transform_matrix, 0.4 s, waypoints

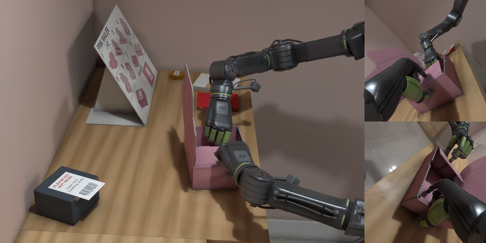R 524 -89 16, 15 -1 -99, 1 100 -1, 45, tips 15 9 124, 13 95 124, 6 44 73, -10 41 65, -21 39 58. L 520 95 74, 20 -66 -73, -5 73 -68, 20, tips 15 -23 124, 14 -73 125, 6 -43 75, -10 -40 66, -22 -39 60. Base. Camera 748 1317 872, -7 -87 -48, -100 7 3
right matrix: -0.988 0.010 0.154 0.524 0.009 1.000 -0.010 -0.089 -0.154 -0.008 -0.988 0.016; gripper: 0.045; thumb: 0.015 0.009 0.124; index: 0.013 0.095 0.124; middle: 0.006 0.044 0.073; ring: -0.010 0.041 0.065; little: -0.021 0.039 0.058
left matrix: -0.979 -0.046 0.198 0.520 -0.167 0.733 -0.659 0.095 -0.115 -0.679 -0.725 0.074; gripper: 0.020; thumb: 0.015 -0.023 0.124; index: 0.014 -0.073 0.125; middle: 0.006 -0.043 0.075; ring: -0.010 -0.040 0.066; little: -0.022 -0.039 0.060
base: 0.000 0.000 0.000

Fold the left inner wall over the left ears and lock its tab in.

right matrix: -0.990 0.012 0.144 0.523 0.005 0.999 -0.048 -0.092 -0.144 -0.047 -0.988 0.004; gripper: 0.042; thumb: 0.015 0.010 0.124; index: 0.015 0.087 0.125; ring: -0.010 0.041 0.064
left matrix: -0.980 -0.048 0.195 0.521 -0.164 0.751 -0.639 0.093 -0.116 -0.658 -0.744 0.068; gripper: 0.004; thumb: 0.016 -0.030 0.123; index: 0.016 -0.065 0.124; middle: 0.006 -0.043 0.072; ring: -0.010 -0.040 0.063; little: -0.021 -0.039 0.057
